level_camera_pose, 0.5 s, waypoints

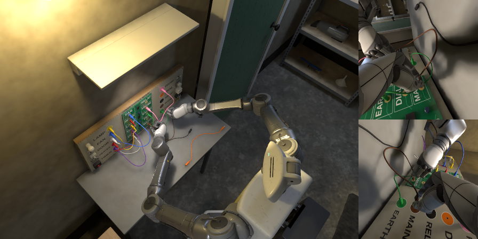R 10 1368 972, -63 49 60, -68 0 -73, 0, tips 16 37 134, 18 59 136, 7 49 67, -11 47 60. L -81 1423 886, -64 47 61, -69 0 -73, 0, tips 17 -41 134, 18 -58 136, 7 -47 73, -11 -44 64. Base. Camera 1492, 5 83 55, 100 -6 0
R502842493437549560432500427000t500500500i500500500m500500500r500500500 L480856471436547561431500427000t500500500i500500500m500500500r500500500 B500500500

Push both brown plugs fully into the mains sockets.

R502842493437549560431500427000t502521493i503480491 L477856473435547560432499427000t501487495i502513495m500499495r500498496
